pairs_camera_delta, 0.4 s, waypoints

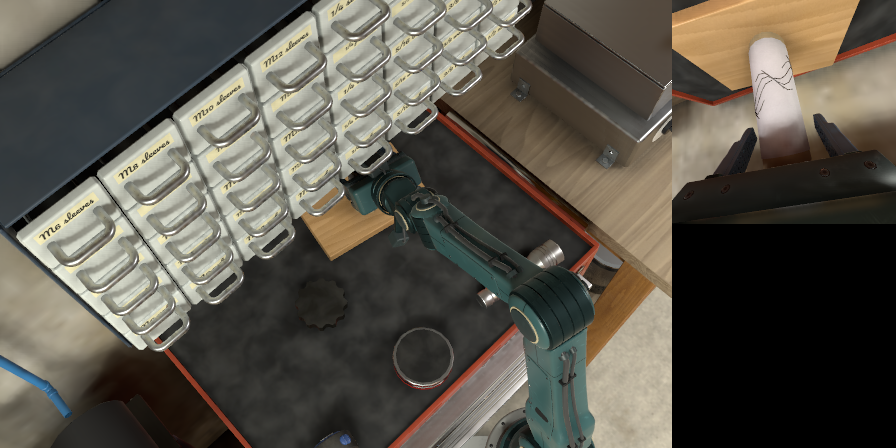R 39 -100 1307, -37 -37 86, -86 49 -16, 80. Camera 1277, -7 -42 -90

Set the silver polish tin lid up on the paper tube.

position x=+28 y=+39 z=-45 rotation rx=-4.7 ry=-0.4 rz=+1.5 grip=+30
